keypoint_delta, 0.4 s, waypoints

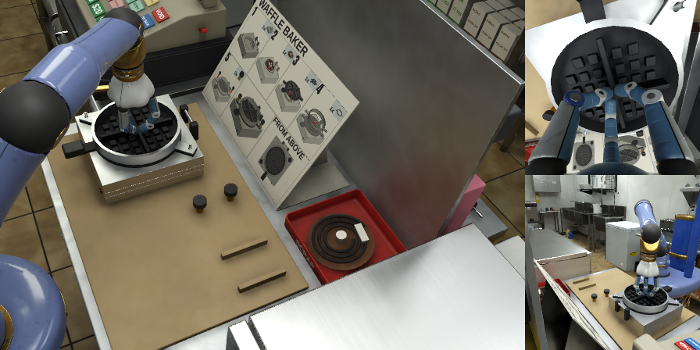R -203 829 858, 0 100 3, 29 -2 96, 7, tips 0 -8 144, 12 5 145, -13 4 145. Base. Camera 938, 6 74 67, 100 -8 0

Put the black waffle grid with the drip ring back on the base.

R499500499499501496502500505t500497500i502501500m499500500 B500500500
